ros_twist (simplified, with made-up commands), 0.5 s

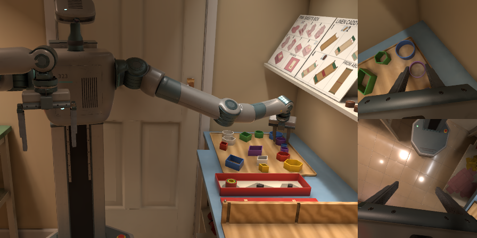R 510 -114 274, 0 0 -100, 0 100 0, 128. L 72 1024 31, -39 32 -86, 63 77 0, 54. Base. Camera 1619 -95 694, -90 32 -30, 32 95 4

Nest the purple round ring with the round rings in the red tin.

right_twist: {linear: {x: 0.000, y: 0.000, z: 0.000}, angular: {x: 0.00, y: 0.00, z: 0.00}}
right_gripper: {position: 0.128}
left_twist: {linear: {x: 0.004, y: -0.005, z: 0.064}, angular: {x: 0.00, y: 0.00, z: 0.00}}
left_gripper: {position: 0.045}
cmd_vel: {linear: {x: 0.000, y: 0.000}, angular: {z: 0.000}}
